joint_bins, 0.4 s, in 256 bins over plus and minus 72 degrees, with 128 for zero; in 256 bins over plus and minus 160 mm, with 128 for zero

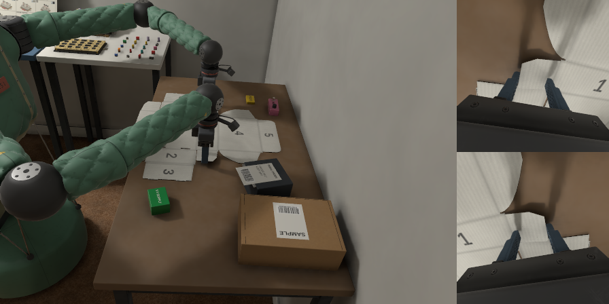R joints 90 43 -86 95 92 -91 53, 840 -201 26, 0 5 -100, -2 -100 -5, 52. L joints 96 37 -94 93 96 -86 56, 843 129 29, 0 -5 -100, -1 -100 5, 52. Torso joints 457. Base. Camera 830 -1079 704, 8 79 -60, 100 -3 9

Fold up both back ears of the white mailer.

130 125 132 126 135 130 130 108 129 125 132 126 135 131 130 109 127 128 128 128
